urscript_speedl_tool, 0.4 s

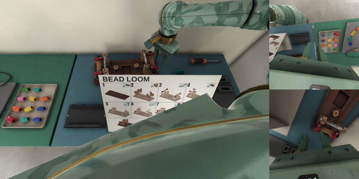R 120 441 385, -1 100 1, -71 -1 70, 38. L -406 282 96, 3 100 -6, -95 5 32, 22. Base. Head -23 63. Camera 596, 0 89 45, 100 0 0

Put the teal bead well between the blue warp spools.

speedl(in_tool([-0.191, -0.164, 0.146, 0.00, -0.01, 1.29]), a=5) # right
rq_move(168) # right
speedl(in_tool([0.000, 0.000, 0.000, 0.00, 0.00, 0.00]), a=5) # left
rq_move(205) # left
set_base([0.000, 0.000, 0.000])
set_head([0.00, 0.00])
